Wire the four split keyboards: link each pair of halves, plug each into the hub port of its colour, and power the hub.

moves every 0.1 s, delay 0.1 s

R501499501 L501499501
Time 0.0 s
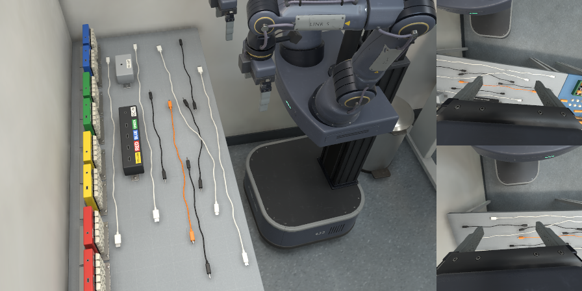C552 R506719535500600500524500403110e555642594 L524702448500600500524500403110e603642449

R501502501 L501502501
R501509500e500509500 L501509501e500509500
R501518500e500518500 L501517500e500518500
R501524501e500523500 L501523500e500523500
R501526501e499522500 L501526501e500522500
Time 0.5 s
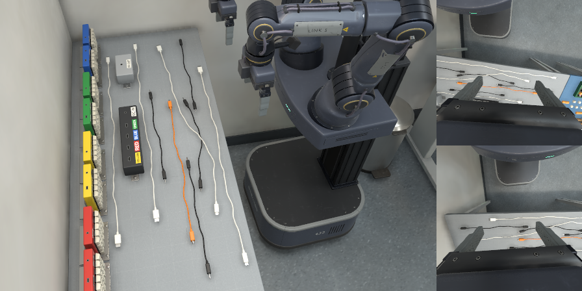C552 R506724535500600500524500403110e555645594 L524708448500600500524500403110e602646449

R501522500e500521500 L502523501e501521500
R501520500e500521500 L502520500e501521500
R501515501e501520501 L501515500e501521500
R501509501e502516501 L501509501e500516500
hold
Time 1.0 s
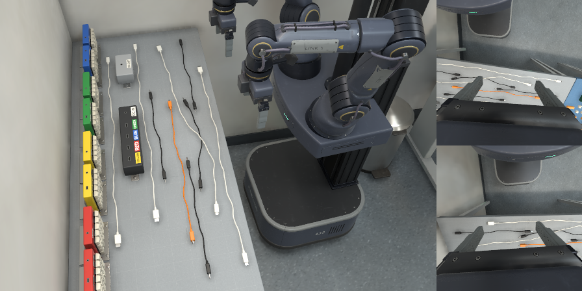C552 R506735536500600500524500403110e554657594 L524719448500600500524500403110e603657449

hold
hold
hold
hold
B503502494
B511507480
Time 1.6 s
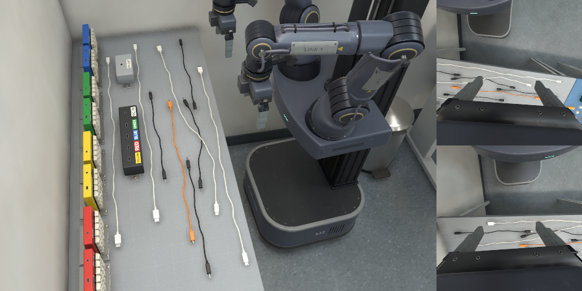C552 R506735535500600500524500403110e555659594 L524719448500600500524500403110e603659449

B522514462
B531519448
B537522438
B538523434
B538523434
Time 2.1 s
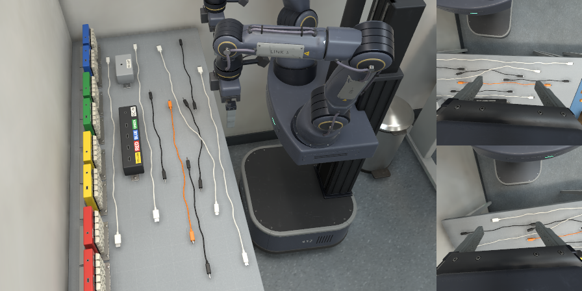C552 R498736539500600500510500400110e554659590 L503719450500600500510500400110e581659439

B533520443
B525515455
B517510470
B507504487
hold
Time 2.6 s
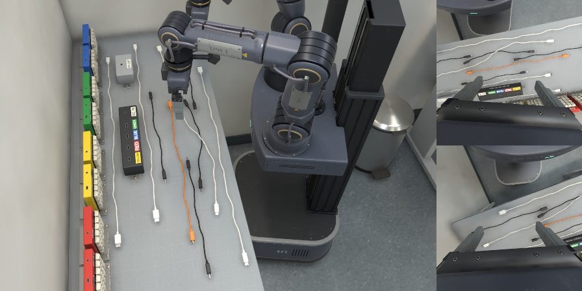C552 R488736546500600500491500400110e554659585 L476719457500600500491500400110e551659432

hold
hold
hold
hold
hold
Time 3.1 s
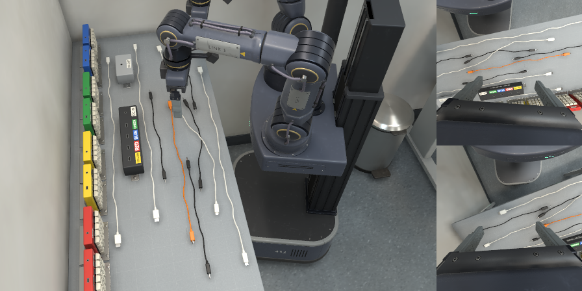C552 R488736546500600500490500400110e553659585 L476719458500600500490500400110e550659432

R501500501500499500460 L501500501500500500460
R499502503500496500460 L501503505499503499460
R497504507501491499460 L502507511498506498460
R494508514501484499460 L503513519497511496500
R492511519502477499460 L504518526495516495500
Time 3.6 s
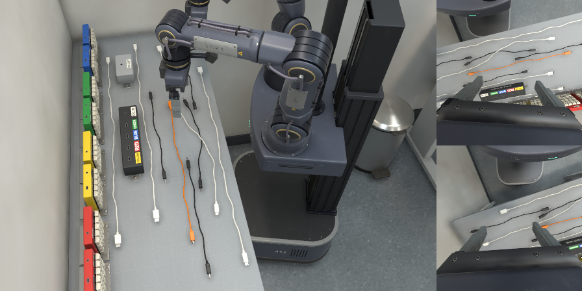C552 R487737548501600501497501400089e552659585 L476721460502600499486499401110e548659433

R490513522502473498460 L504521531494519494460
R489513523503471498460 L504522534494520494460
R489514523502471498468 L503523533495519494460
R489514523502470498500 L503523533495520494460
R489514523503470498500 L503522533494520493474
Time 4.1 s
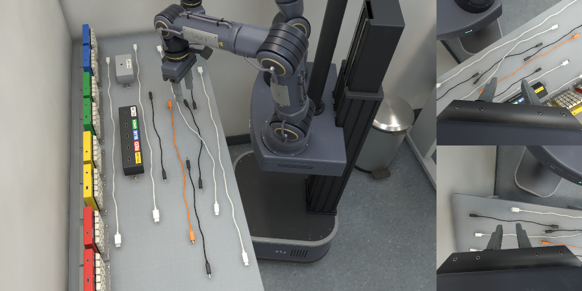C552 R481743559503600505544503410020e548660586 L477732475510599486454492411043e534660439

R489513523503471499500 L503521532494519494500
R489513522502471499500 L503522532495519494500
R488513523502470498500 L503523533495520494500
R488514523503471498500 L503523533494520493500
R489514522503471498500 L502522532494519494500
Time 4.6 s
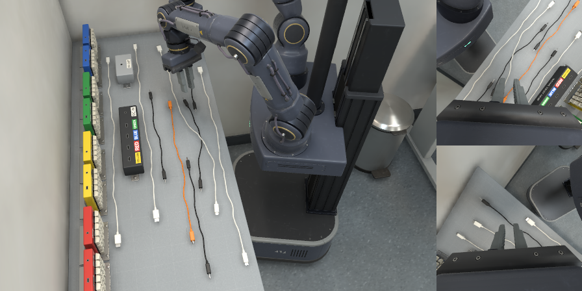C552 R475751572502599511585504447017e542662588 L478744493514595471424492435017e517663453

R488513523503470499500 L502522532494520494500
R488513523502470499500 L502522532495520494500
R488513521502472498500 L502521531495519494500
R489512519503474498500 L501520529495518494500
R492509514502480499500 L500515521496513496500
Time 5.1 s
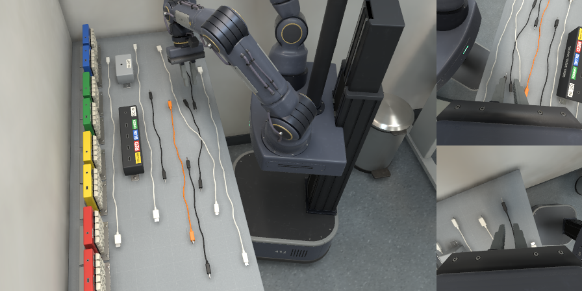C552 R468759584499599515600502497017e536665591 L479756511512589456406496467017e504672473

R495505509501487500500 L501509514498508497500
R499502504501494500500 L501503506499504499500
L501501501
R501499499
hold
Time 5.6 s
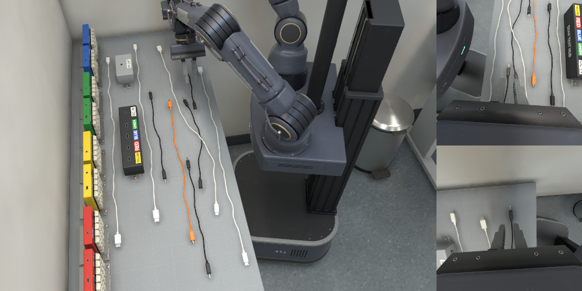C552 R465762589497598517598500519017e535666593 L479761518509586450402500481017e501677481

hold
hold
R501498498 L502499498
hold
hold
L501499499
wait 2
L501504497499500500500
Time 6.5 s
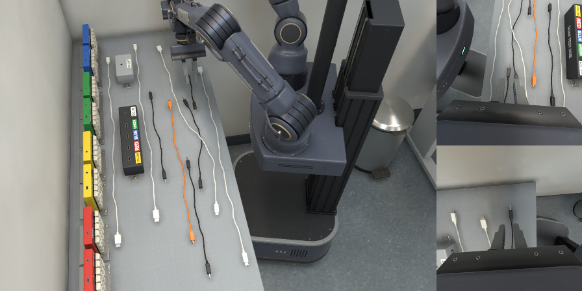C552 R465762588497598517598500518017e535666592 L479761517509586450402500481017e501677481

L502511494496500499500
R501499499 L503521490492500498500
L503527488488500498500
L504528486487500498500
L504526486487500498500
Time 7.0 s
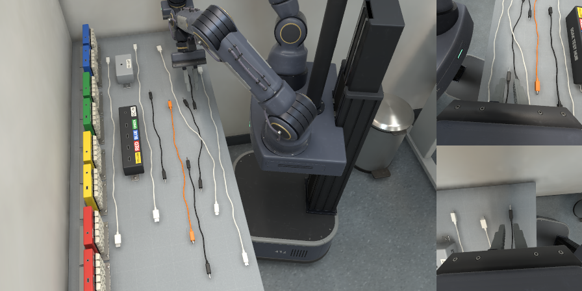C552 R465762588497598517598500518017e535666592 L480769514511580441402500481017e498681486

L503520489492500498500
L502515492496500499500
L502509494
L502506495
hold
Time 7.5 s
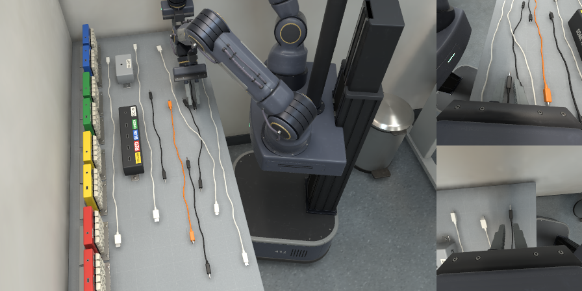C552 R465762588497598517598500518017e535666592 L481779509513571431402500481017e495688492

hold
R501499499 L501501498500500500483
hold
hold
hold
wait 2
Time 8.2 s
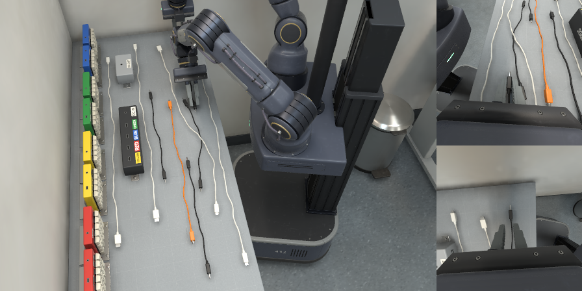C552 R465762588497598517598500518017e535666592 L481780509513571431402500481010e495688492

hold
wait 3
R501503500504500501500 L501499498504500501500
R502508500508500502500 L501497499510500502500
R503514500515500503500 L500493501518500503500
R503517502521500503500 L500490503524500504500
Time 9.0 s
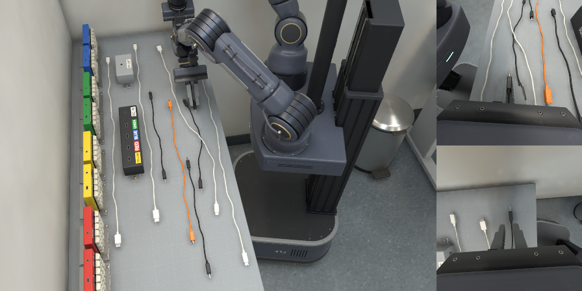C552 R466763589495597522598500518017e534666591 L481779509512576436402500481010e495686489

R502519502524500504500 L500490503527500505500
R501519503525500505500 L500491504529500506500
R501517504523500505500 L500493505526500505500
R501515505520500504500 L500495505522500504500
R500514505513500503500 L500497504515500503500
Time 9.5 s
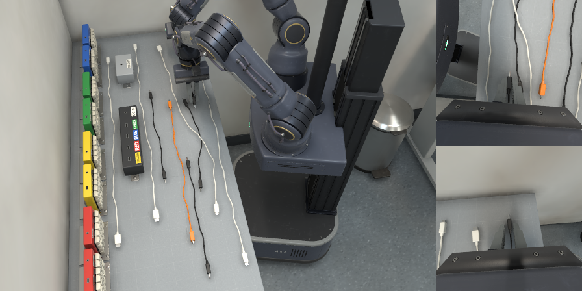C552 R466773590489580560598500518017e520669580 L481775511504597477402500482010e502673465

R500513505507500502500 L500498502508500502500
R500510506
R500506504500500500483 L501500500501500500500
R501503502
hold
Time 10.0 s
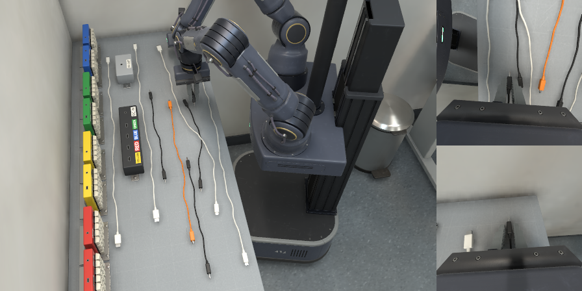C552 R466779593487571570598500518017e512674575 L481774512501600492402500482010e505670458

hold
hold
hold
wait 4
L500499501
hold
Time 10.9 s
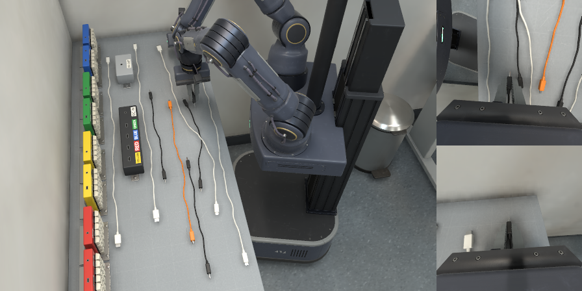C552 R466779593487571569598500519010e512674575 L481774512502600492402500482010e505671458

hold
L501500500
hold
R501500500 L501498500
R500494498497502502500 L500492501502499501500
R499486496493505504500 L498483502504497502500e506496489
R497473493488509507500 L495472505506495503500
R494464491484512509500 L490464509508494504500
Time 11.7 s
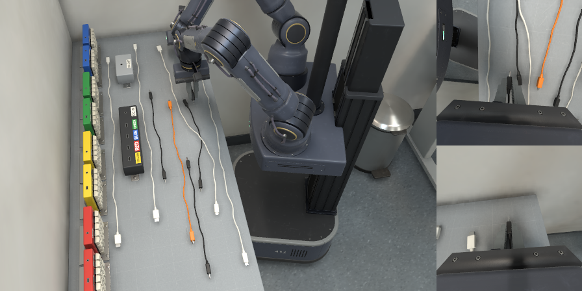C552 R465777592487574566599504515010e515672577 L480771513500600495402499480010e506669456

R487459490481514510500 L482462514510494505500
R479458491479515511500 L473464519511493506500
R470458490479516512500 L464467525512493506500
R465461490479515512500 L458470529512493506500
R460466489480515512500 L451474530511493506500
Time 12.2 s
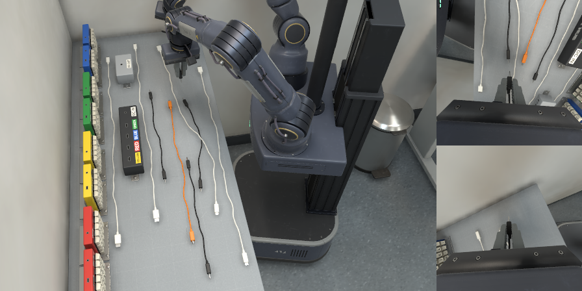C552 R456756587485590541596523485010e530665584 L468752522491599513406495467010e511667451

R456470488480515512500 L448478531511492506500
R454478488479515512500 L446483530512492506500
R454485488479515512500 L446488528512493506500
R454492487480515512500 L446493525511493506500
R452496487479515512500 L444497523511492507500
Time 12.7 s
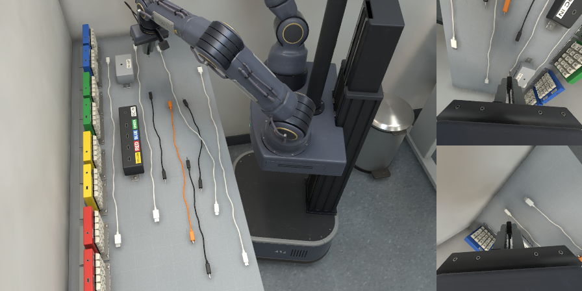C552 R433742582473596511581529449010e524669587 L440742538479593530411495454010e501674459

R449498486479515512500 L442498521512492507500
R449498487480515512500 L443498519512493506500
R449497487480516512500 L442498516512493506500
R448498487479516512500 L443499512511492506500
R450500487480515512500 L446501507511492507500
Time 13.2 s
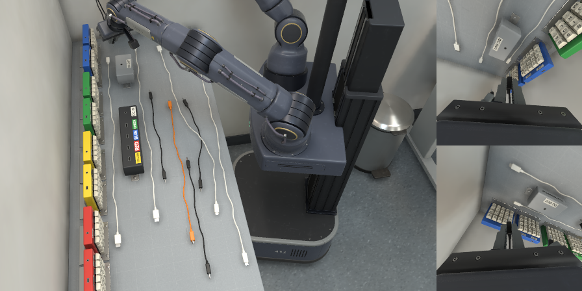C552 R405741575452587487556518420010e511679589 L409740549465582545419497441010e488688469

R456502488482513511500 L454503503510493506500
R467503490486511509500 L465503500508495505500
R480503493491507506500 L479503499505497503500
R492501495 L491501498503498502500
R499500498499501501500
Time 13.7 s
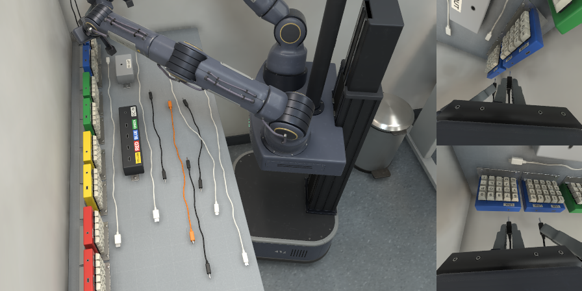C552 R384742570435572475536500407010e501690588 L387742551453571552426500433010e480702476

L501499499
hold
R501500499
hold
hold
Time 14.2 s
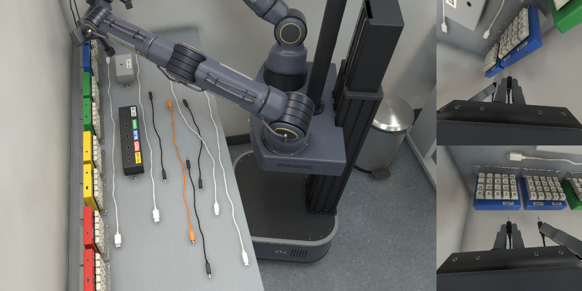C552 R384743569434571475535500406010e501691588 L387742551452570552426500432010e480702476

hold
L502498498
hold
hold
hold
R502504500500500501500 L502507500
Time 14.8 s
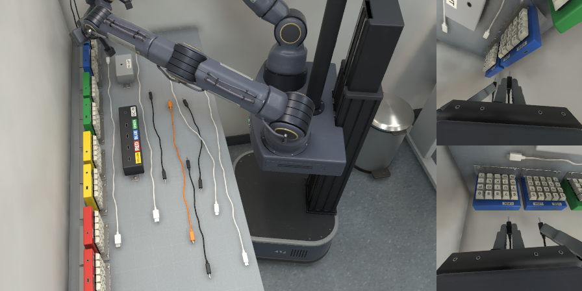C552 R384743569434571475535500406010e501691588 L387742551452570552426500432010e480702476

R502509500 L502512499499501500500
R502510499 L502512499
R501508498 L502508499
R501506499 L502507499
R501506500 L501506499
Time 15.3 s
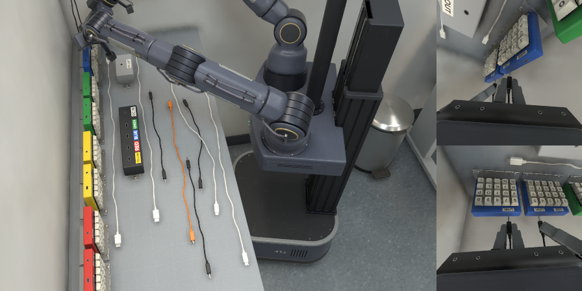C552 R384747569433570475535500406010e501691589 L387747551453571552426500433010e479703475

R501509500 L501509499
R501513499 L501514499
R501516499501500498500 L501516499499500499500
R501517499501500497500 L501518499498500498500
R500520499501500496500 L501522499497500497500
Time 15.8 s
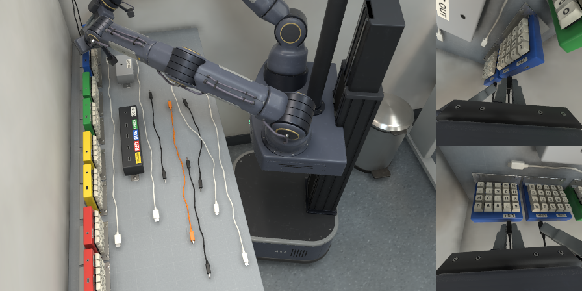C552 R384751569433570476535501406010e500693590 L387751551452570553426500433010e479704474

R501520499501499496500 L501520500497500497500
R501521499 L501521500496500496500
hold
R501521499501500495500
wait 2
R501514499501499496500 L501515499497501497500
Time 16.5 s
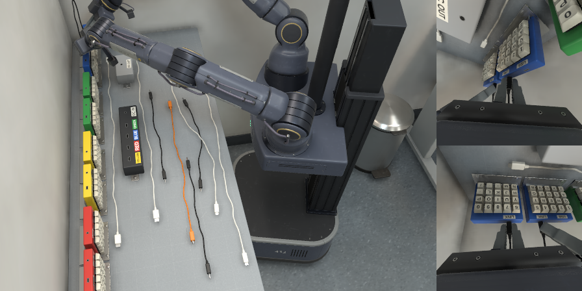C552 R384751569432570476534501406010e499694590 L387751551451570553426500432010e478705475

R501508499500499497500 L501509499498501498500
R501503499 L501504499
R502498499500500498500 L502500499499500499500e499502499
L502499499
R502497499500500500500
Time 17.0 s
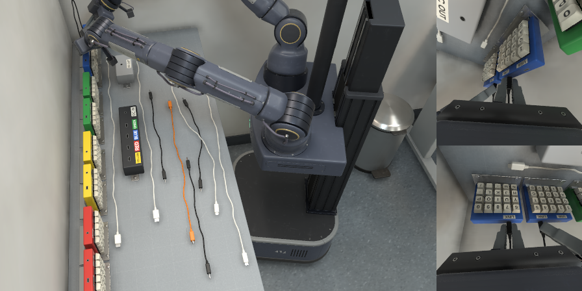C552 R384751569434571475535500406010e499693590 L387751551452571553426500433010e479705474

hold
hold
R502497499500500501510 L502498499500500500510
hold
R502497499500500500500
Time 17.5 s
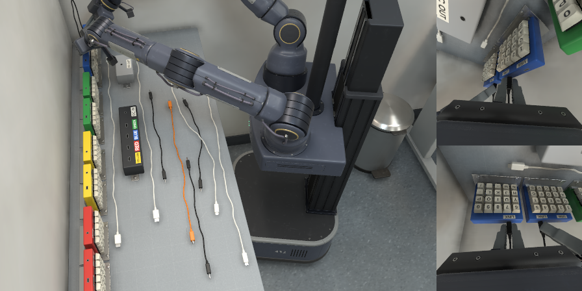C552 R384751569434571475535500406010e500693590 L387751551452571552426500433010e479705474

hold
hold
L501500499
R501501500 L501500498
R504497501 L503496496
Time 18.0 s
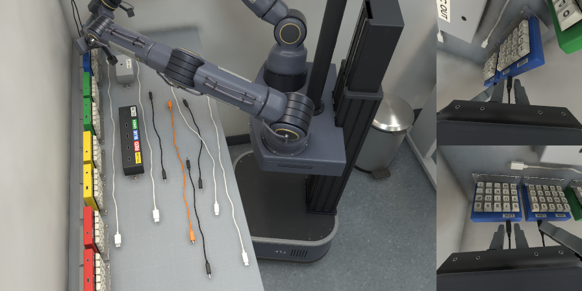C552 R384750569433570475535500406020e500693590 L387751551452571552426500433020e479705474

R509491502500500500497 L507491493500500500497
R516486502503497499500 L514487485498501499500
R523485500507494496500 L521485476495503498500
R529488490512489493500 L528487463492505496500
R531493479515485491500 L534492454489506494500
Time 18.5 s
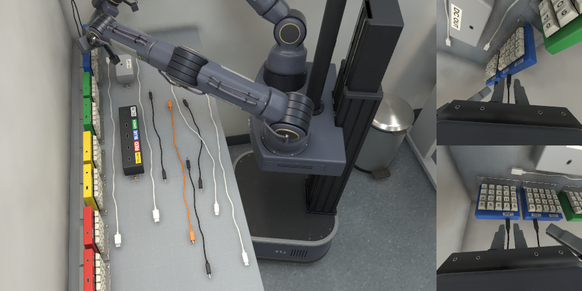C552 R390746570436573476539504408017e505687591 L392746545454573551425499434017e482697467

R532496468517483490500 L538495446488507493500
R533497462518483490500 L540498441487508493500
R532498460519483490500 L540499439487508493500
R533500460519482489500 L541500439487508493500
R533503463519482489500 L541502441486508493500
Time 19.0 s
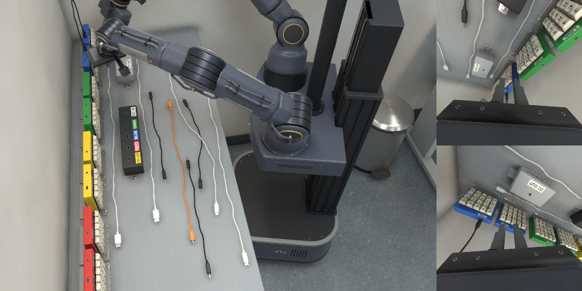C552 R407744554457589485566521428017e508679580 L411744516469587538417494445017e493683448

R533506464520481489500 L542505440485509492500
R533509466520481489500 L541509440485509492500
R532512468520481489500 L540513441486508492500
R533516468520481488500 L540517441485508492500
R532519469520481488500 L540520441485508492500e520493483
